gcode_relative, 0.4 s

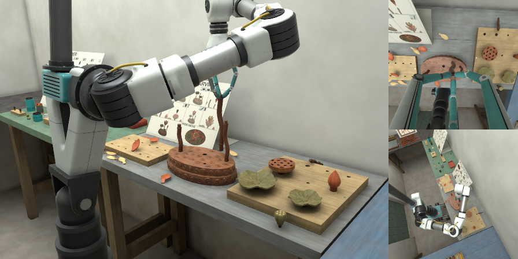R 526 -69 282, 0 -1 -100, -40 -92 1, 9, tips 0 -11 198, 9 5 199, -10 6 199. Base. Camera -327 -885 543, 63 71 -31, 74 -67 -4

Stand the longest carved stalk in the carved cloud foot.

G91 G1 X-23.5 Y30.2 Z-9.4 A-0.4 B-0.3 C0.3 S0.0
